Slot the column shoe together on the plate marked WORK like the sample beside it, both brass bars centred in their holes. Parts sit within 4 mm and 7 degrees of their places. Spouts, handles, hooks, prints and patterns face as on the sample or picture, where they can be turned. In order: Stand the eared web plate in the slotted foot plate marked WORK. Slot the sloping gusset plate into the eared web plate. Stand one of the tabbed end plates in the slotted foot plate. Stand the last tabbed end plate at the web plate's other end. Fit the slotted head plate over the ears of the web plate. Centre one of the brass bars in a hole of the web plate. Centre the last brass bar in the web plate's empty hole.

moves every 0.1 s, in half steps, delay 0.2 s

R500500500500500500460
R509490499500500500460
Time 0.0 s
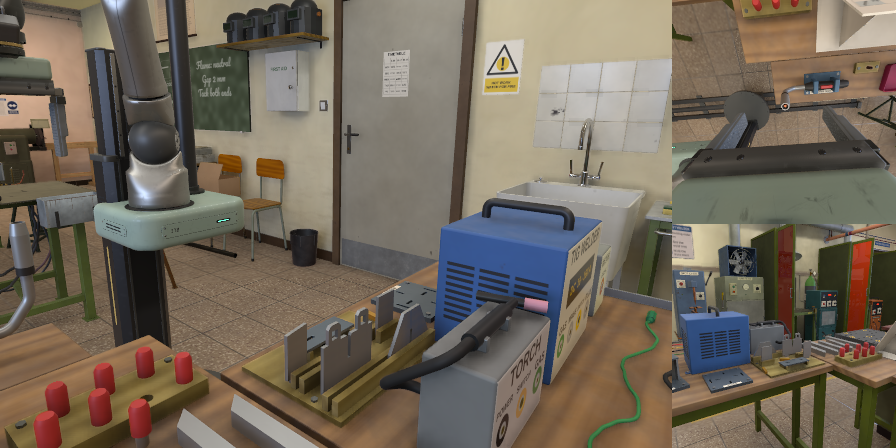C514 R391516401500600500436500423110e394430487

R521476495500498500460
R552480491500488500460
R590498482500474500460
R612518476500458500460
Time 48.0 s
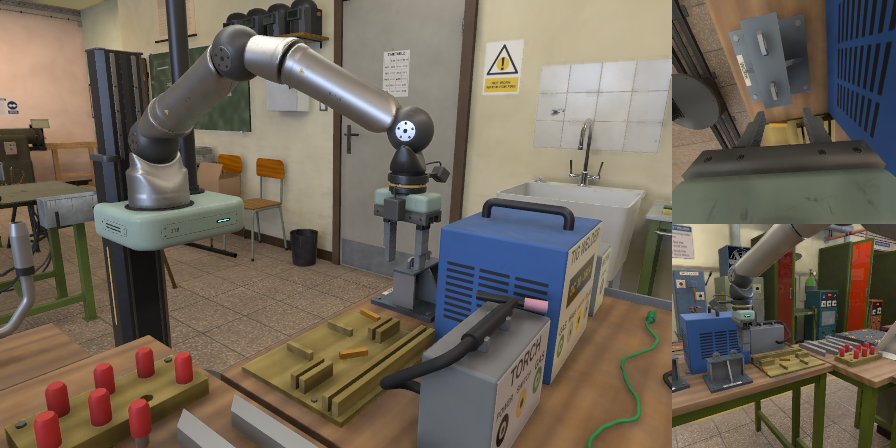C514 R528566432500600500565500424054e453473469

R436514406500536500500
R437516408500534500500
R439522408500530500500
R440528413500526500500
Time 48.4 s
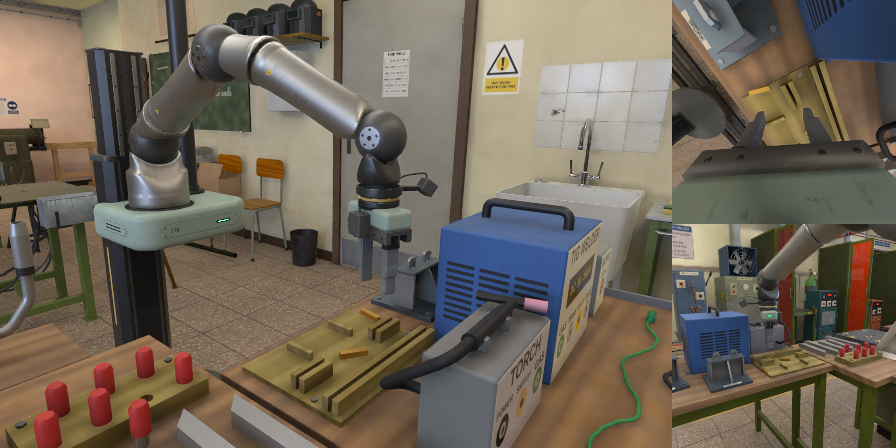C514 R514568411500600500542500409054e447476461

R455532434500516500500
R472534459500506500500
R488526482
R495514493
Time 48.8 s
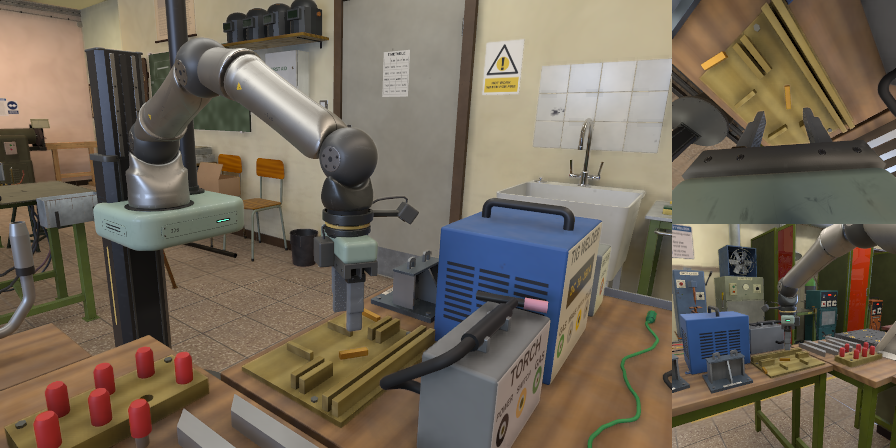C514 R505574397500600500530500405054e443482455

hold
hold
hold
R500518500500502500468
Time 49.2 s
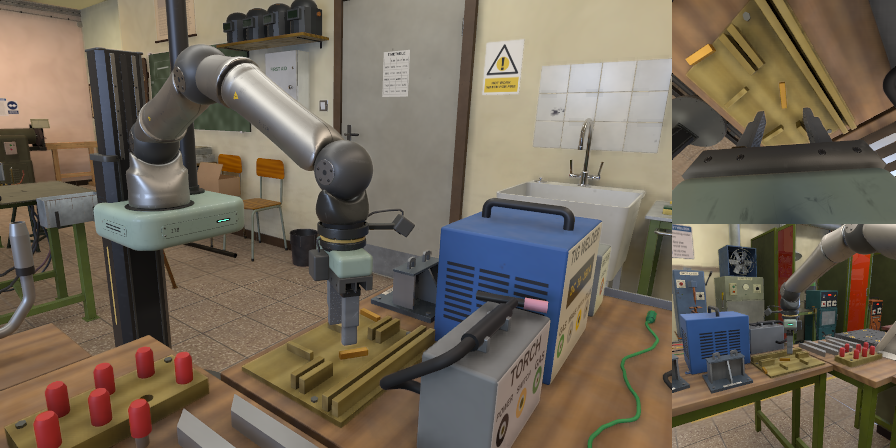C514 R504577395500600500530500405054e443484453

R500536500
R500540500
R500534500
R500526500
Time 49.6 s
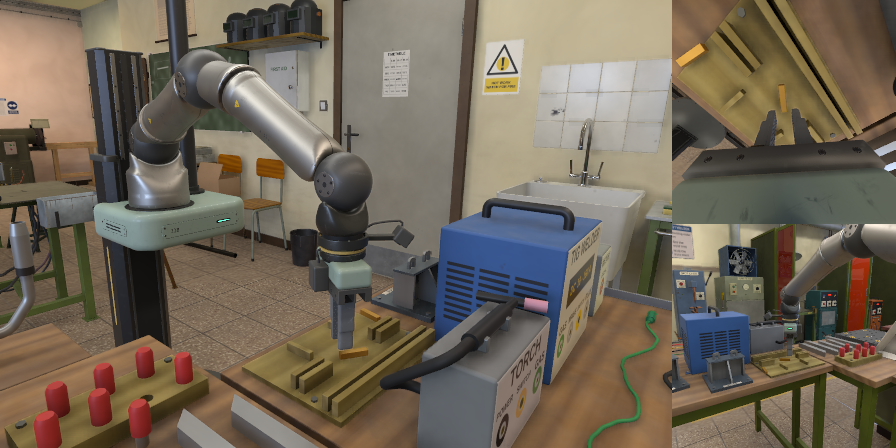C514 R504582395500600500529500404022e444486453

R501516502
R501508502
R500502500
hold
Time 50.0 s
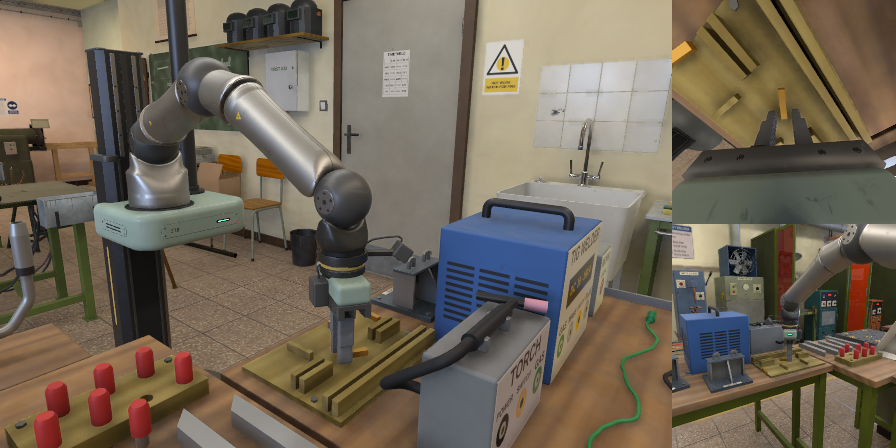C514 R504587395500600500529500404022e444490452

hold
R500500500500500500478
hold
hold
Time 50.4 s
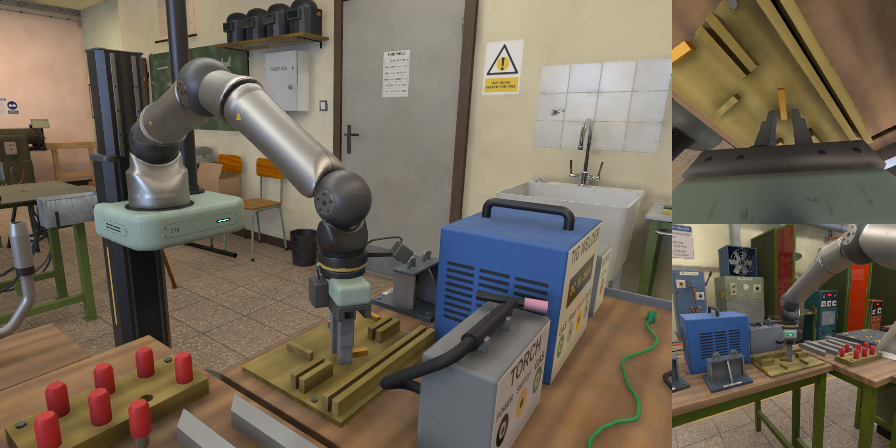C514 R504587395500600500529500404022e444490452

hold
R501496502
R501480502
R502458506500504500500
R509436528500510500500e492448517
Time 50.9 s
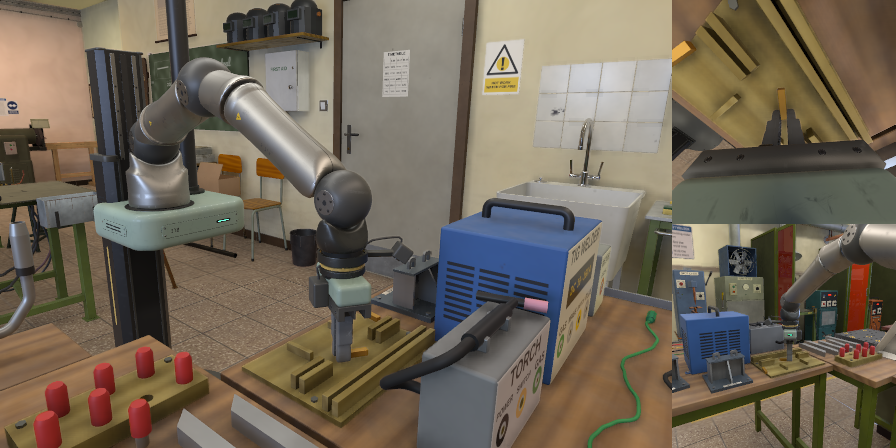C514 R504586395500600500529500404008e444489452

R521420551500518500500e499432530
R530426576500530500500e507426546
R537444593501542502500e516434555
R540458601501548502500
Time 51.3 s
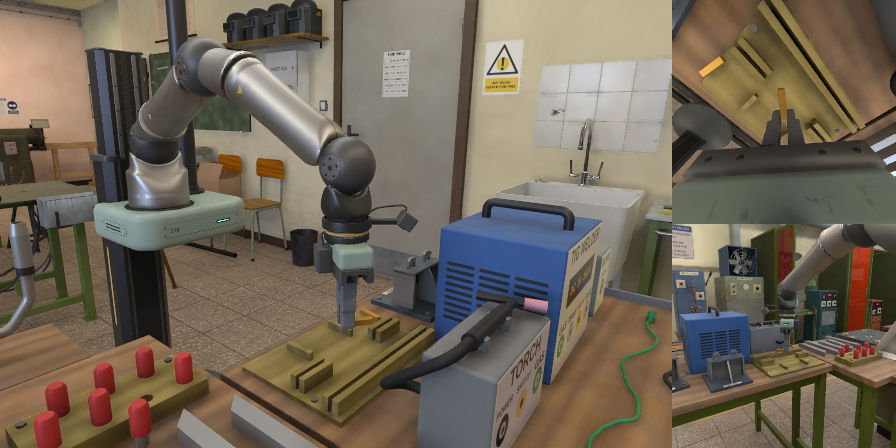C514 R507572403501600500519500402008e444475459

R542468604500548500500
R542476607500550500500
R542482607500550500500
R544486606501550502500
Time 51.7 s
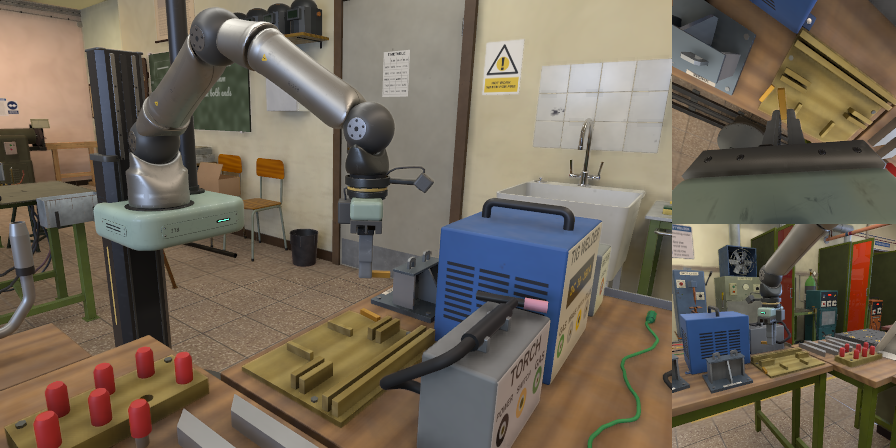C514 R515564423500600500487500401008e447465469

R546490606501548502500
R549498607502542499500
R552506600500536500500
R548522574500524500500
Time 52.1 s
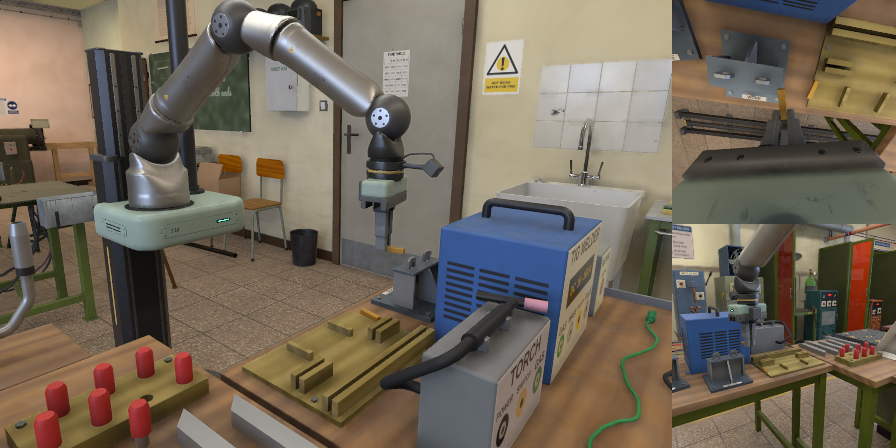C514 R526560450500600500448500414008e455459487

R541536545500512500500
R525532519
R513520505
hold
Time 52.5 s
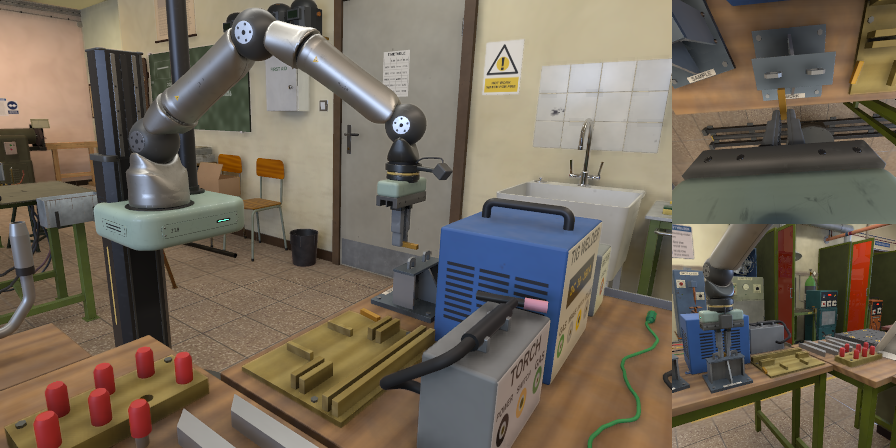C514 R534565463500600500436500423008e461462492

R501502497
hold
hold
hold
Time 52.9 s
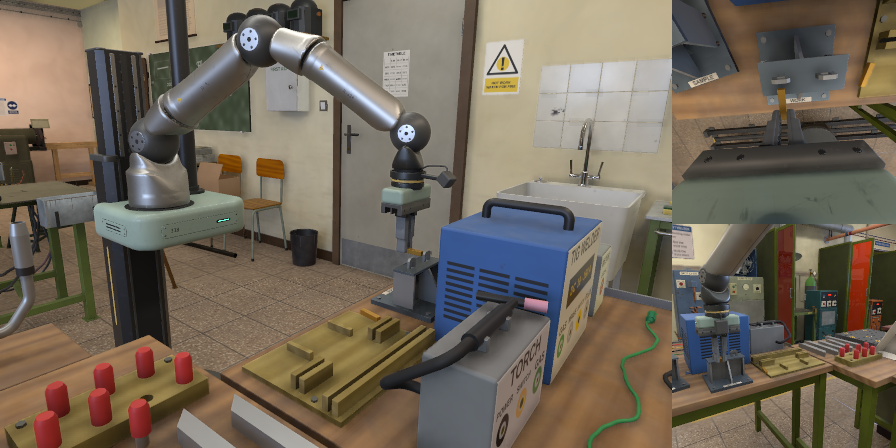C514 R536568464500600500436500423008e462465492

R501504497
R504506495
R505506494
R507504493
R509500492
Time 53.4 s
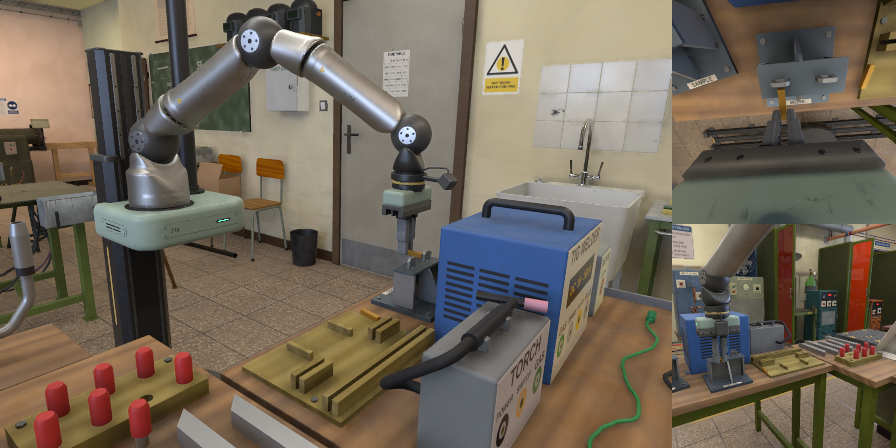C514 R537568463500600500436500423008e463466492

R510500493
R508500494
R509500492
R509500492
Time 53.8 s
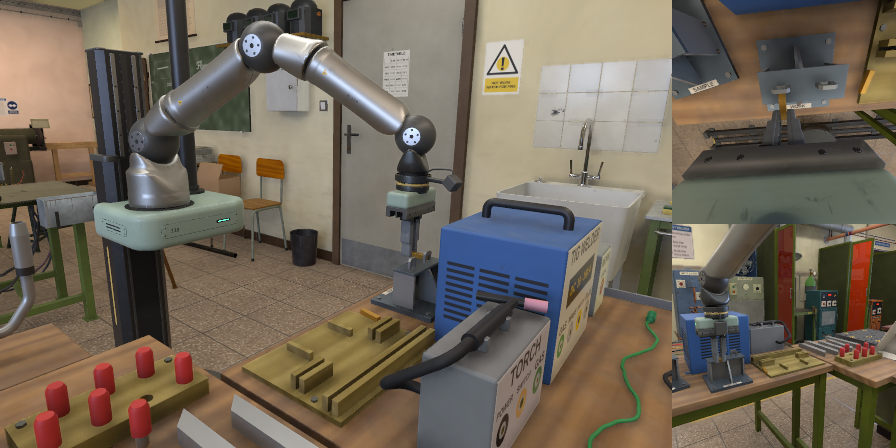C514 R539569462500600500436500423008e464468491

R509500492
R508500494
R508500494
R507500493
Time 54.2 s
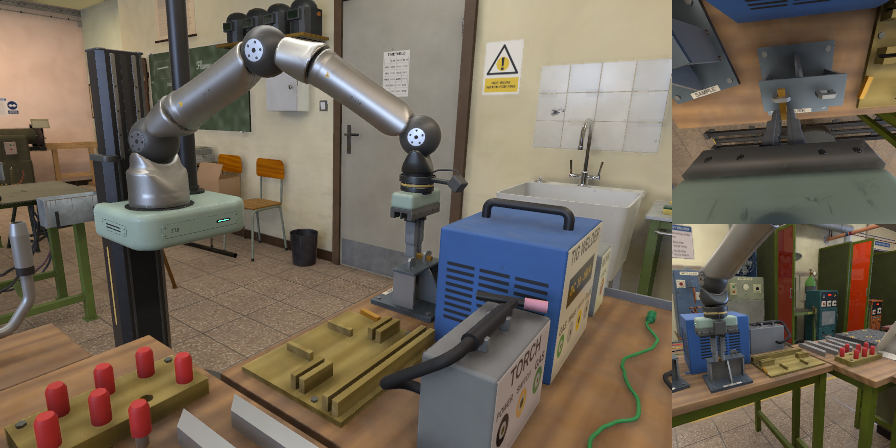C514 R541569460500600500436500423008e465470490

R507500493
R507500495
hold
R500500500
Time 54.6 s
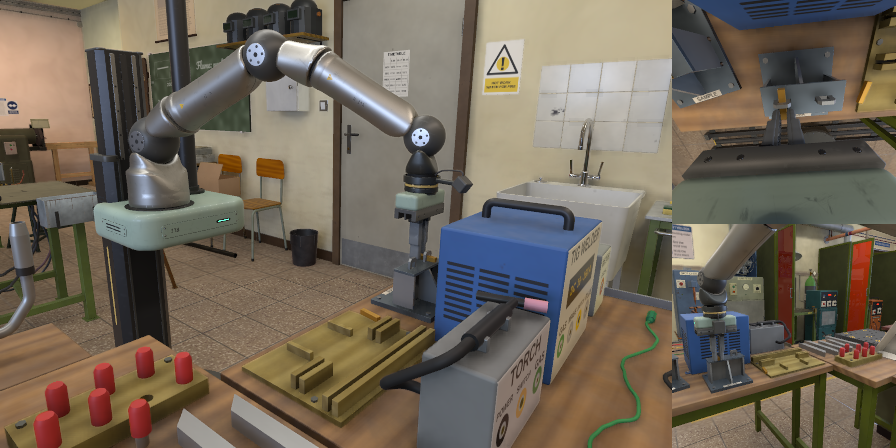C514 R542569459500600500436500423008e466472489

hold
hold
hold
R500500500500500500514
R500496500
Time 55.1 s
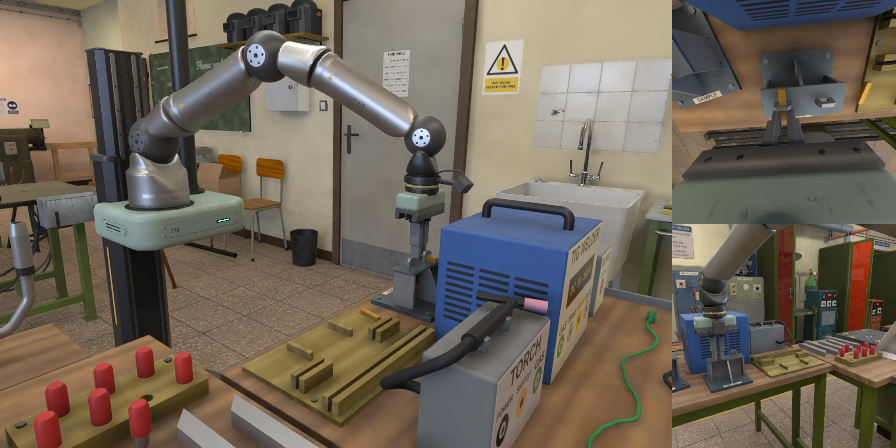C514 R542569459500600500436500423008e466472490

R496482498
R490472492
R468476471
R444486446500502500500
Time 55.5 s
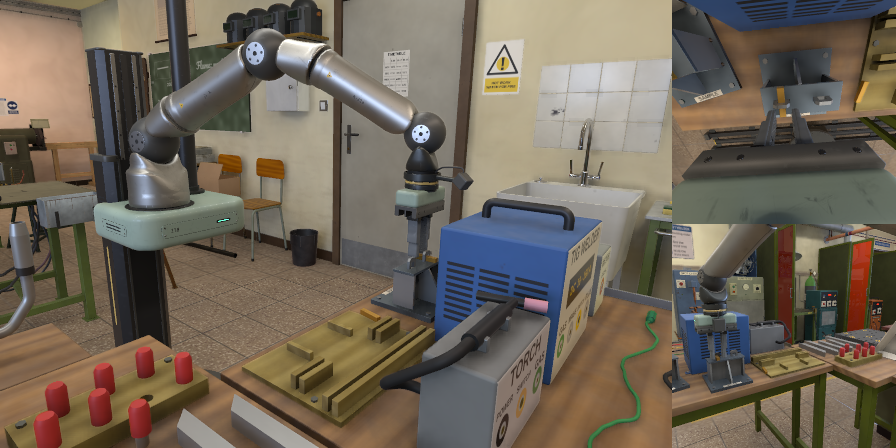C514 R541566458500600500436500423022e465470489

R424494428500508500500
R416506424500514500500
R416522424500520500500
R424538428500524500500
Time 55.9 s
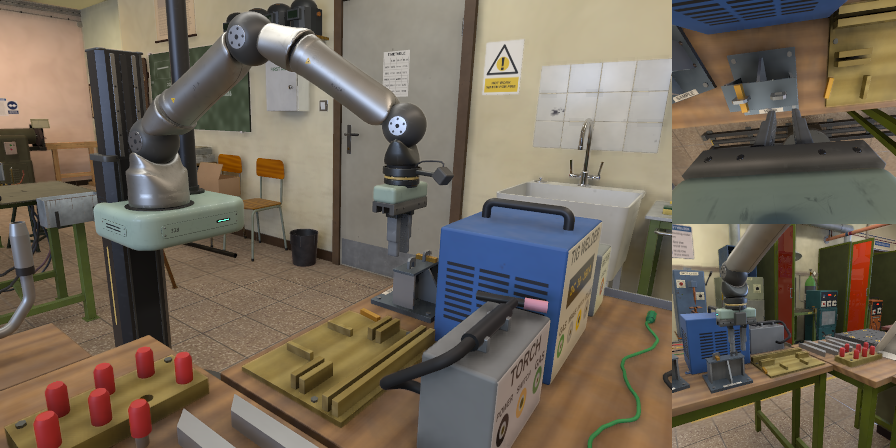C514 R526564444500600500431500427022e457463483

R447550451500520500500
R473554475500512500500
R489538491
R495520496
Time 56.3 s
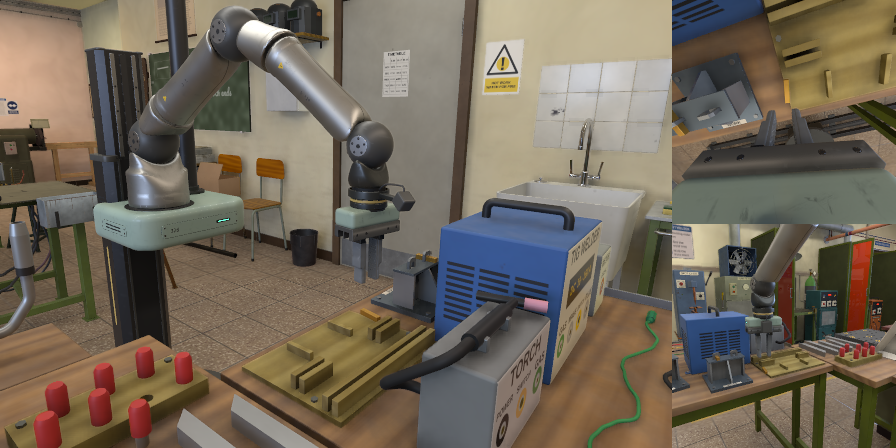C514 R515573433500600500422500437022e453464478

hold
R503502501
hold
R500500500
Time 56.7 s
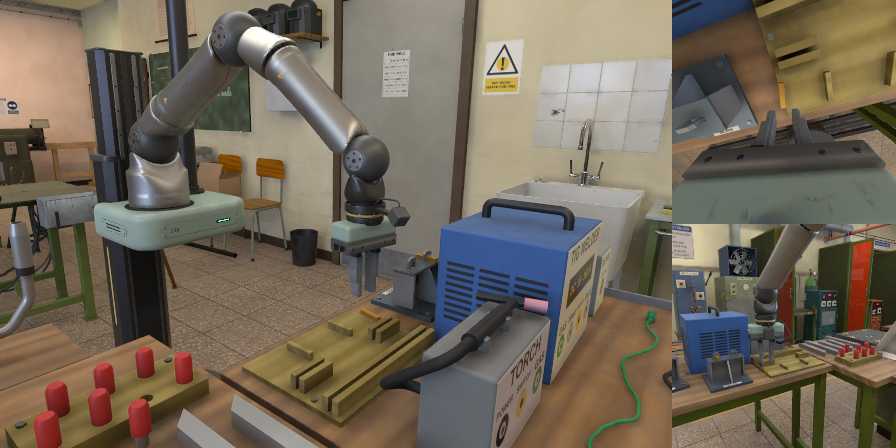C514 R514577432500600500422500438022e454466476

R500502500
R500518500
R500534500
R499538498
R499534498
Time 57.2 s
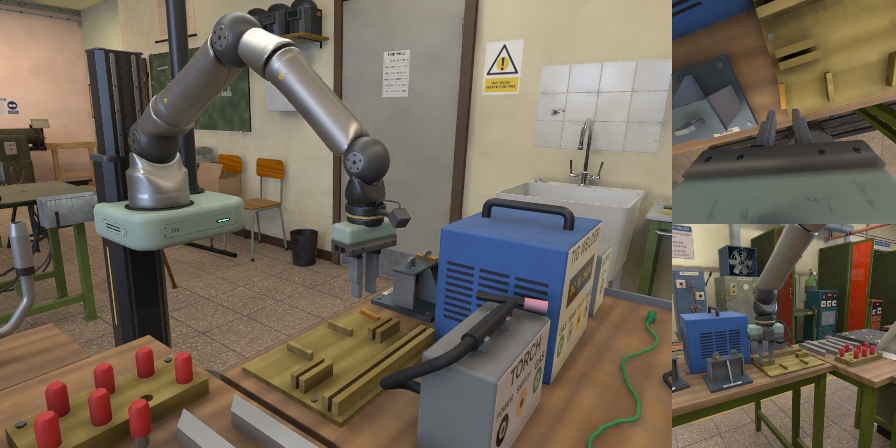C514 R514580432500600500422500438022e455468476

R500526500
R500518500
hold
hold
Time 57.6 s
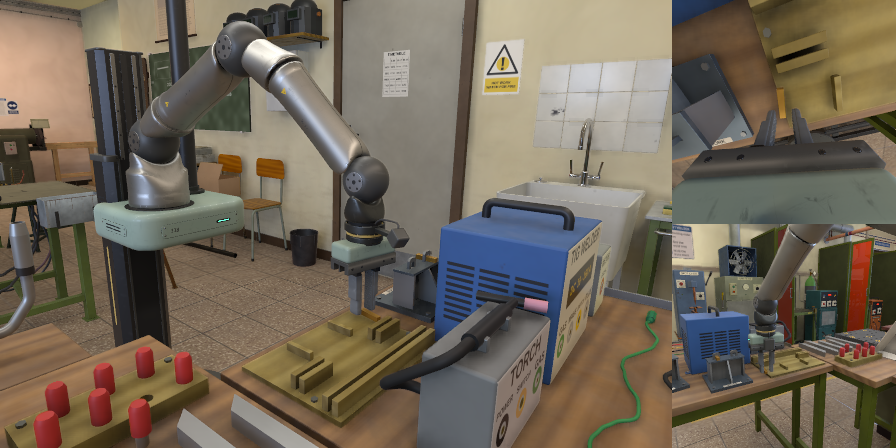C514 R514587432500600500422500438022e457472474

hold
R501500502500500500478
hold
R500500500
hold
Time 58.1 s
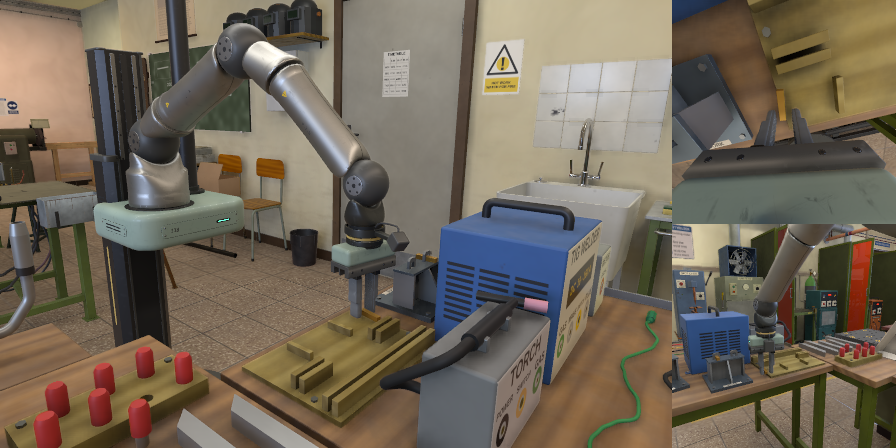C514 R514587432500600500422500438008e457472474

R500486500
R501464502500498500500
R505434511500494500500
R512406528500486500500
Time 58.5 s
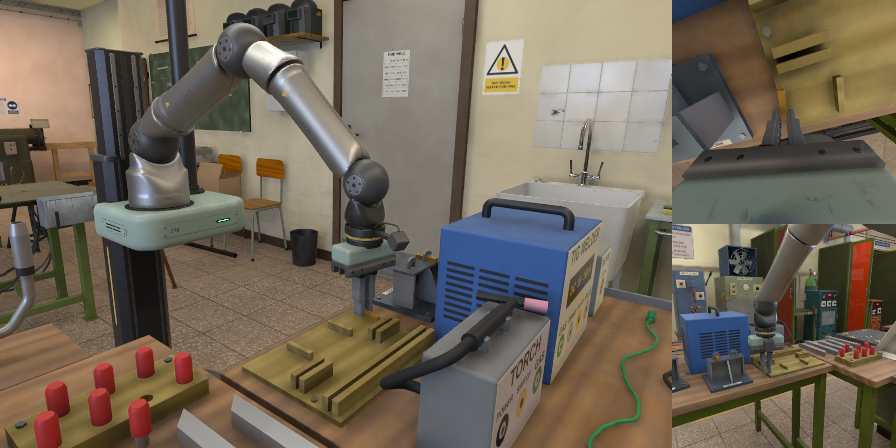C514 R514586432500600500422500438008e456471475

R526404555500480500500
R540430584501478502500
R548468588501480502500
R545502566500488500500
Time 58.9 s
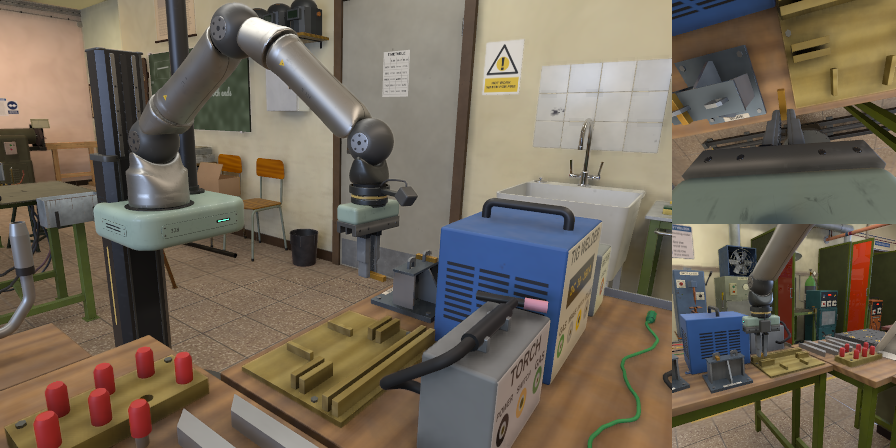C514 R517568439501600500428500431008e453461481

R534518535500494500500
R520520511
R507512500
hold
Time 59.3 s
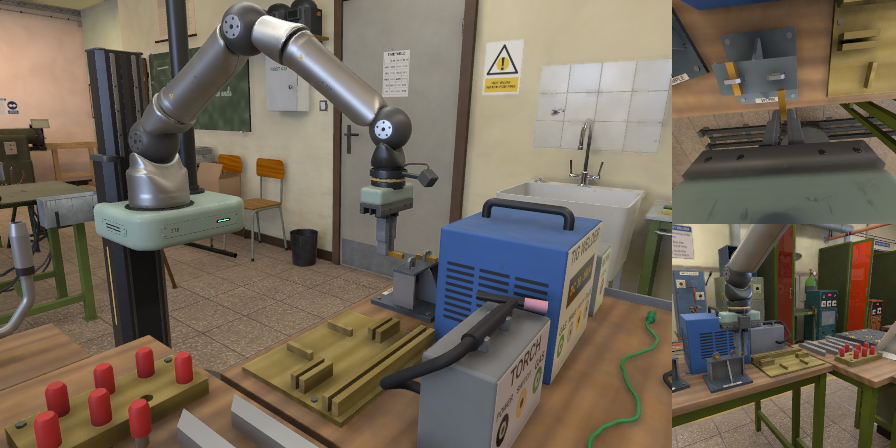C514 R526566453500600500436500423008e457461487

R500500500
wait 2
R502502499
R502506496
R505508494
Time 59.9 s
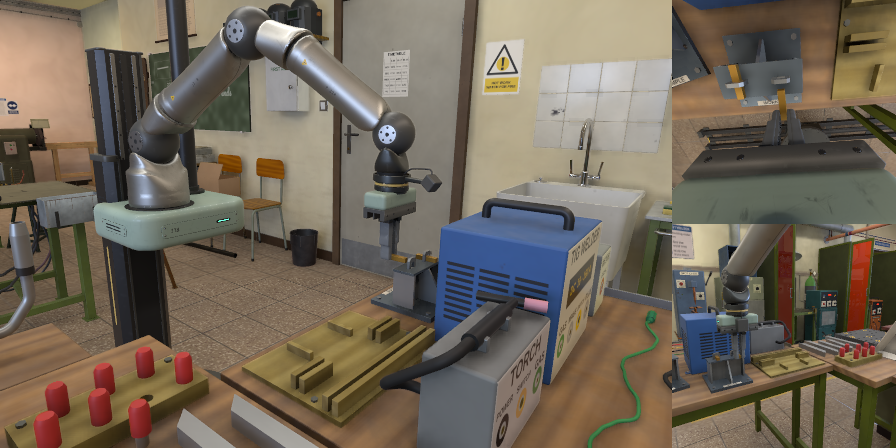C514 R527568453500600500436500423008e458462487

R507506493
R508504494
R508500494
R507498493
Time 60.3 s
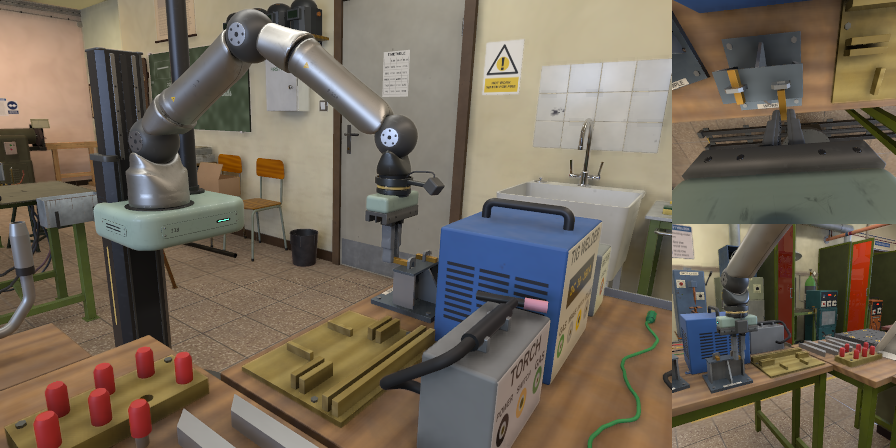C514 R528569452500600500436500423008e459464486

R509500492
R509500492
R510500493
R510498493
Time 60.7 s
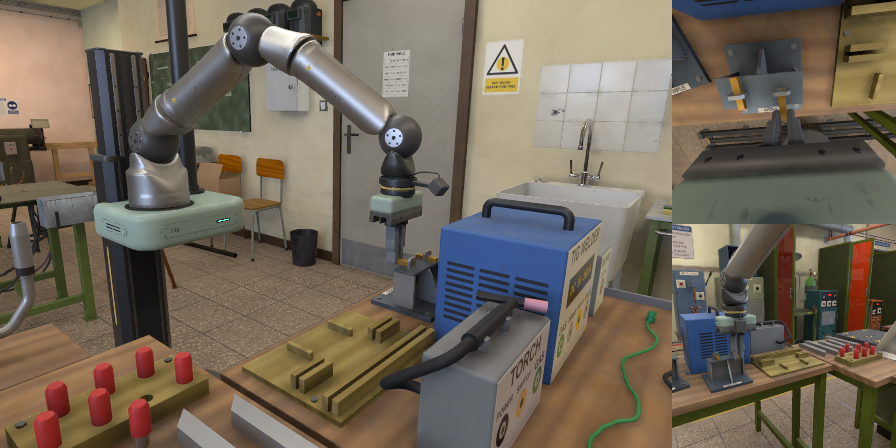C514 R530569451500600500436500423008e460466486

R507500493
R507502493
R509502492
R508502494
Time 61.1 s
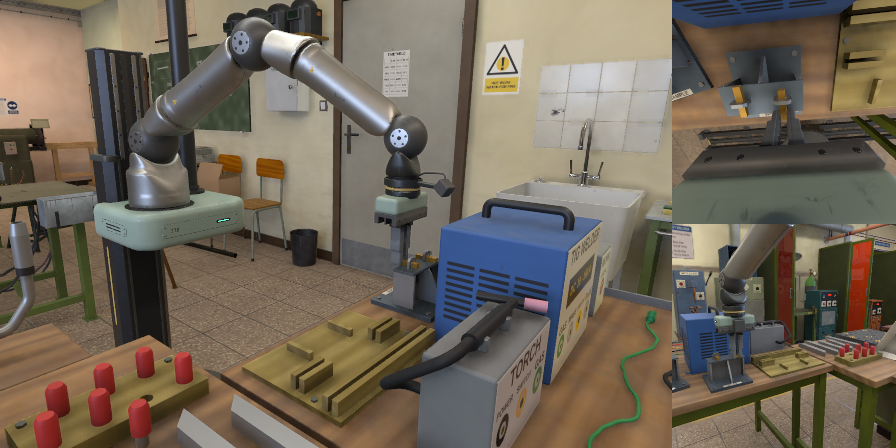C514 R532569449500600500436500423008e461468485

hold
hold
hold
R498500501500500500518
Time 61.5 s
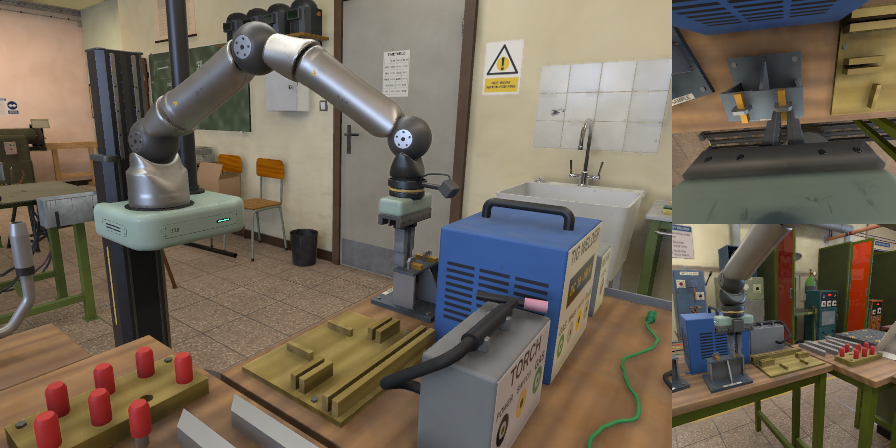C514 R533569448500600500436500423008e461469484

R498496501
R500482500
R500466500
R497444502
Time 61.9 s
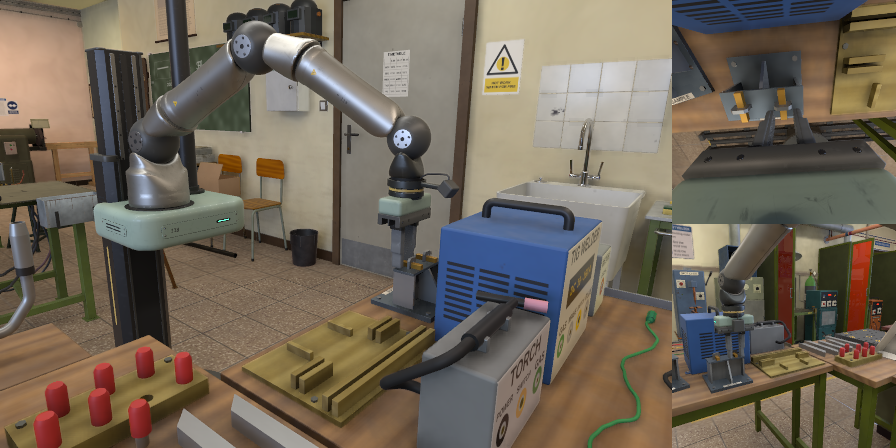C514 R533569448500600500436500423026e461468485

R492428506
R490428510
R488440511
R491462508
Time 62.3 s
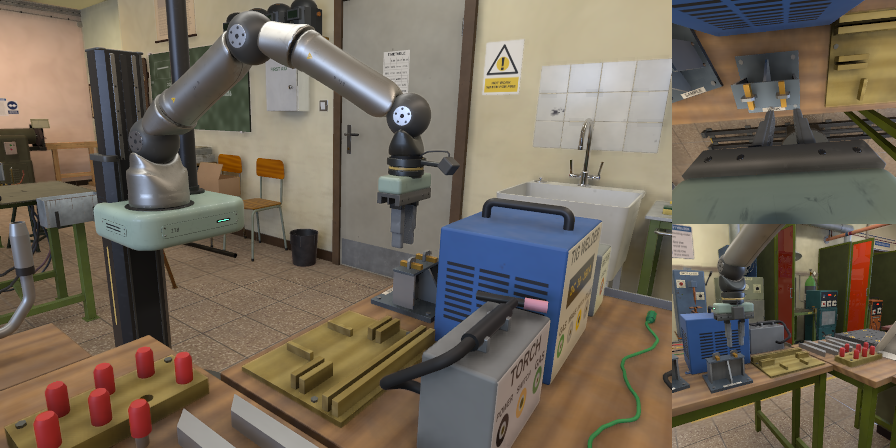C514 R532555449500600500436500423026e457461487

R493480505
hold
hold
hold
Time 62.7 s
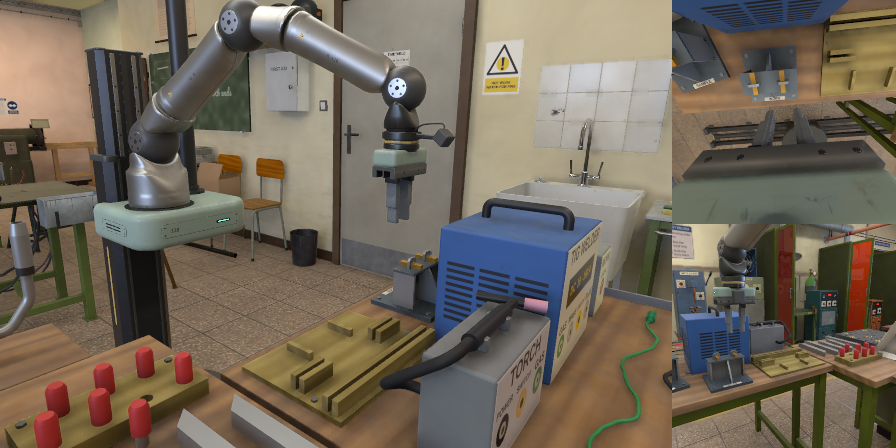C514 R530548450500600500436500423026e455458488

hold
hold
hold
hold
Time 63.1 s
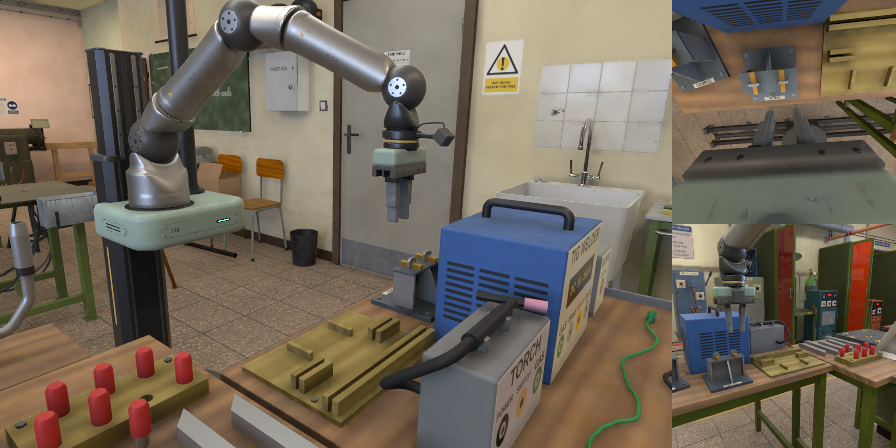C514 R530548450500600500436500423026e455458488

hold
hold
hold
hold
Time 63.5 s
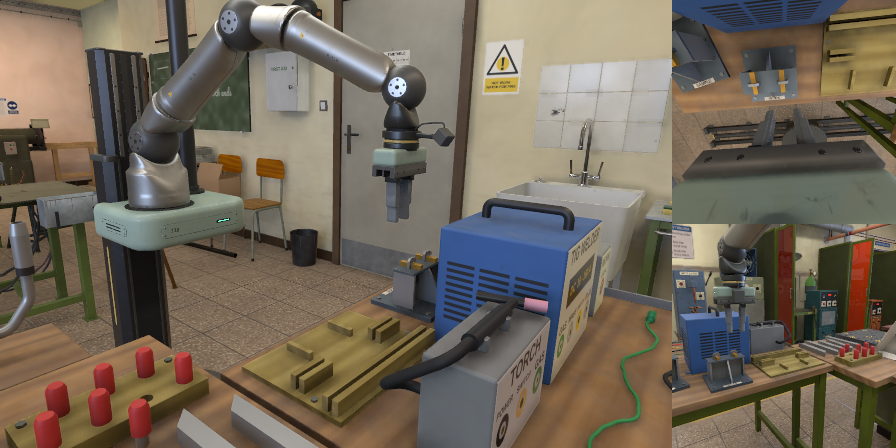C514 R530548450500600500436500423026e455458488

done
